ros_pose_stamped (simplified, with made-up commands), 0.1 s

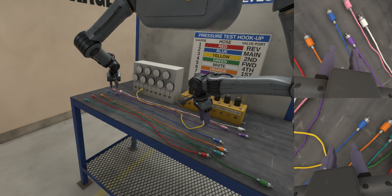R 190 -70 96, 27 -21 -94, -62 -79 0, 31. L 189 660 98, 32 42 -85, 79 -61 0, 31. Base. Camera -564 -329 492, 70 61 -37, 67 -74 5
right_pose: {position: {x: 0.1898, y: -0.0703, z: 0.0960}, orientation: {x: 0.931, y: -0.321, z: 0.162, w: 0.055}}
right_gripper: {position: 0.0311}
left_pose: {position: {x: 0.1892, y: 0.6601, z: 0.0978}, orientation: {x: -0.862, y: -0.425, z: -0.247, w: 0.121}}
left_gripper: {position: 0.0312}
base: {forward: 0.0000, left: 0.0000, turn_left: 0.000}

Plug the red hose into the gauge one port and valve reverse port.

right_pose: {position: {x: 0.1552, y: -0.0839, z: 0.0940}, orientation: {x: 0.905, y: -0.389, z: 0.158, w: 0.067}}
left_pose: {position: {x: 0.1621, y: 0.6775, z: 0.0958}, orientation: {x: -0.826, y: -0.491, z: -0.237, w: 0.140}}
base: {forward: -0.0001, left: -0.0001, turn_left: 0.000}
